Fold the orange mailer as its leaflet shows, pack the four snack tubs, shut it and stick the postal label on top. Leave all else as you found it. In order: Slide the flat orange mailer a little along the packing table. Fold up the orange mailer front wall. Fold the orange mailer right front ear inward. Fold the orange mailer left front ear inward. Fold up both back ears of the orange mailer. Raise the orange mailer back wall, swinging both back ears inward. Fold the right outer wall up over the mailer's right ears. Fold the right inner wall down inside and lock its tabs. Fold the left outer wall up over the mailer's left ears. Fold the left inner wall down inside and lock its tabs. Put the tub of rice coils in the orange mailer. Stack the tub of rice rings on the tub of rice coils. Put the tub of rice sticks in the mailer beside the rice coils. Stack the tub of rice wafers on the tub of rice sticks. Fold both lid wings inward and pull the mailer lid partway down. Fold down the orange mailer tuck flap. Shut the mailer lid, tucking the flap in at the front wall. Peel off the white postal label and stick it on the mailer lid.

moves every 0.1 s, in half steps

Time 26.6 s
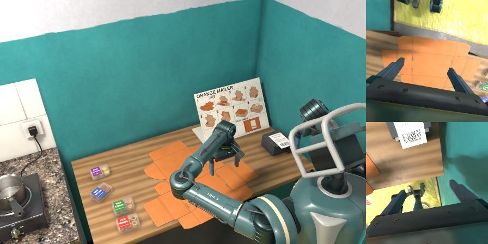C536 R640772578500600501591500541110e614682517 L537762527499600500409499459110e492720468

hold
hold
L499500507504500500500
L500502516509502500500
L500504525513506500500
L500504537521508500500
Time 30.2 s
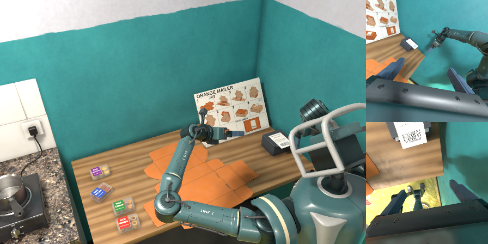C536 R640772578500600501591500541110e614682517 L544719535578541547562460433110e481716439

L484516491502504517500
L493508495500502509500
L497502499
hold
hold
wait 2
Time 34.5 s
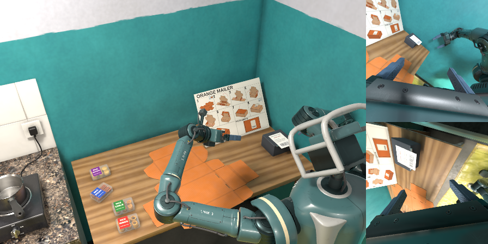C536 R641766576454585527568553449110e610692520 L541721533575547546564465431110e480715438

Re529454495
Re541442496
Re545442496
Re550444495
Re543456495
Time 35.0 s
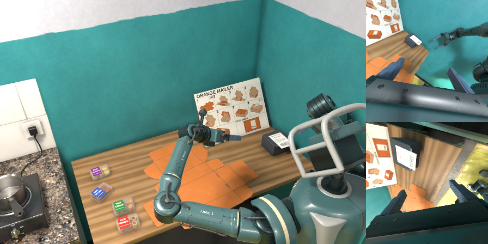C536 R641766576454584527567553449110e620678519 L541721533575547546564465431110e480715438

hold
hold
hold
B503502501
R500500500 B511507503
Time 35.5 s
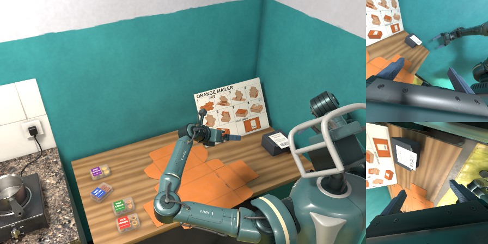C536 R640766577454584527567553449110e623675519 L541721534575547546564466431110e480715438

B523514507
B534521512
B544527515
B549530516
B551532517
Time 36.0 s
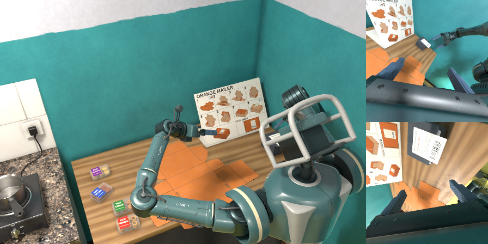C536 R612766592453585525570553452110e600675532 L515721544573547550567465435110e461715445

B551532517
B548529516
B541525514
R502500499 B531520511
B520513507
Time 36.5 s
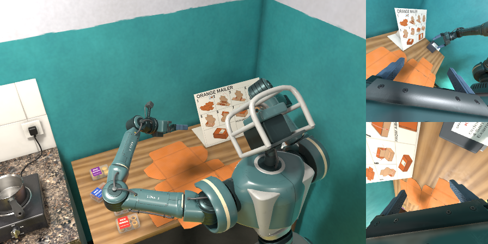C536 R581766606452585522573553456110e571676546 L487722553570547553570465438110e437715452

B509505503
hold
hold
hold
hold
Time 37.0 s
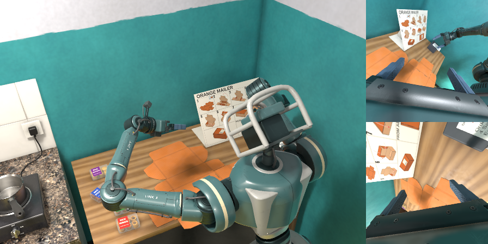C536 R580766606452585522572553456110e569675547 L486721553570547554571465438110e435715452

hold
hold
hold
R500508500e500508500 L500508500e500508500
R500524500e500524500 L500524500e500524500
R500540500e500538500 L500540500e500538500
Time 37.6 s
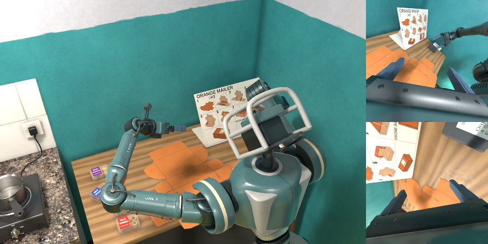C536 R580770606451585522572553456110e569678547 L486725553570547554571465438110e435717452

R500550500e499546503 L500550500e500546500
R500552500e500548504 L500552500e499548498
R500548500e499544503 L500546500e500544500
R500540500e500540500 L500540500e500540500
R500538500e499540498 L500538500e500540500
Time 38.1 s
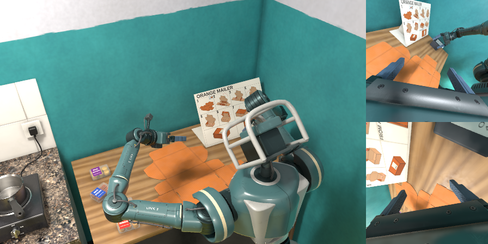C536 R580783607451585522572553456110e569690548 L486738553570547554571465438110e435729452

R500536500e500540496 L500536500e501540502
R500526500e501532493 L498526501e501532502
Le500518500
hold
hold
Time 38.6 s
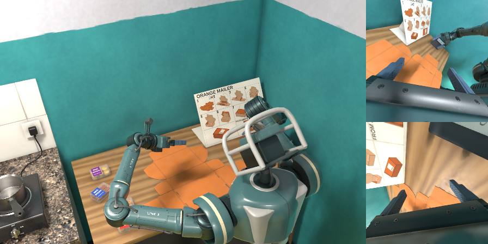C536 R580787606451585522572553456110e569696547 L486742553570547554571466438110e435736452

hold
hold
R488528486511510492488 L501534481492508518488
R479550478519518485477e453512460 L500566463483518536477
R484538479516512487500e468508470 L498580455481522545500
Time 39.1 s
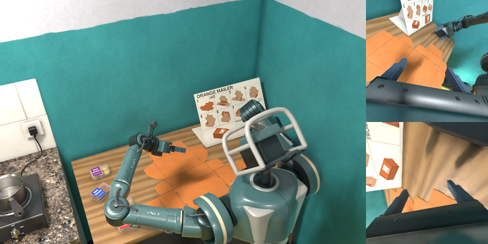C536 R578792604458585531572552455099e563698543 L486749549566559547571471436098e435735452

L499574460482520542500
R502502499 L501546477488512527500
L498518492
hold
hold
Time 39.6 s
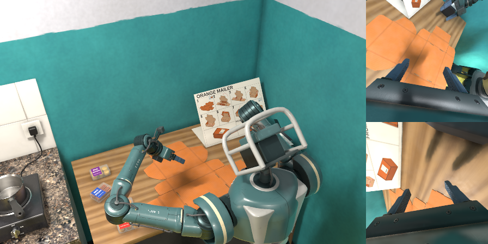C536 R577794603460585534573552455087e562698542 L485759544556575535569480431087e436734453

hold
hold
L503498501
hold
L503500501
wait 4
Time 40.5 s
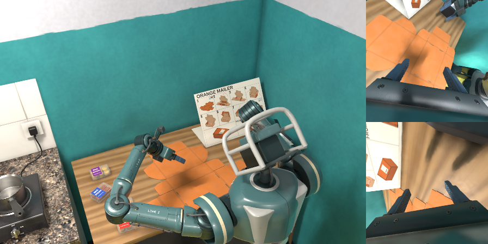C536 R577794603460585534573552455087e562698542 L486759544556575535570480431087e436734454

R497500504502494499500
R493496508503484496500
R492494514504472491500
R489492517508460486500
R486490521512450484500
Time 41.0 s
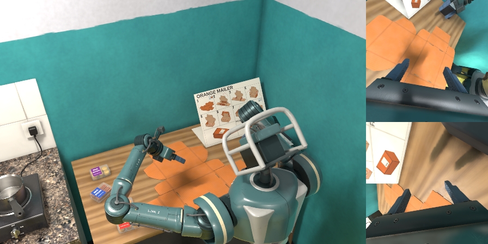C536 R575793606459587529583548473087e562699543 L486759544556575535570480431087e436734454

R487486526512438480500
R490484528512428475500
R495482528512420473500e507510517
R503478530513414470500
R511474533512408464500
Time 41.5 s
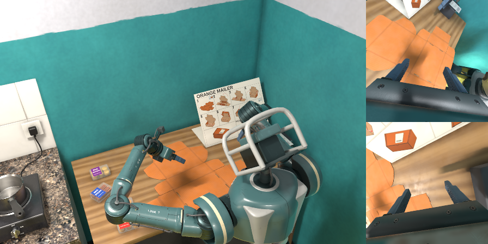C536 R573789613465592515590529532087e563702547 L486759544556575535570480431087e436734454

R520470537509402458500
R530464538506400456500
R541456541503398451500
R546446546498398446500e503516519
R547436549492402443500e506516519
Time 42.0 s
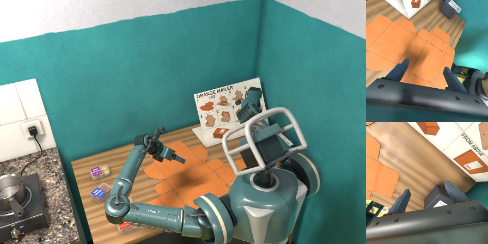C536 R582777624505600501521498598087e563707552 L486759544556575535570480431087e436734454

R548424551488410440500e503522519
R546412550486416437500e501522515
R538402548482422434500e501520515
R529396545479432432500e501520515
R520394541477442433500e502520517
